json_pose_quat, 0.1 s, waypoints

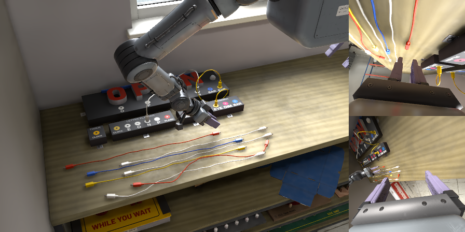R 209 -320 240, 13 51 -85, -18 -83 -53, 94. L 251 177 29, -1 -71 -70, 100 -3 1, 25. Base. Camera -694 686 897, 74 -27 -62, -34 -94 0
{"right": {"position": [0.209, -0.320, 0.240], "rotation": [0.273, -0.955, 0.105, -0.040], "gripper": 0.094}, "left": {"position": [0.251, 0.177, 0.029], "rotation": [0.272, 0.662, 0.642, -0.274], "gripper": 0.025}, "base": [0.000, 0.000, 0.000]}

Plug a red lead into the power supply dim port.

{"right": {"position": [0.210, -0.320, 0.240]}, "left": {"position": [0.247, 0.180, 0.023], "rotation": [0.275, 0.655, 0.647, -0.277]}}
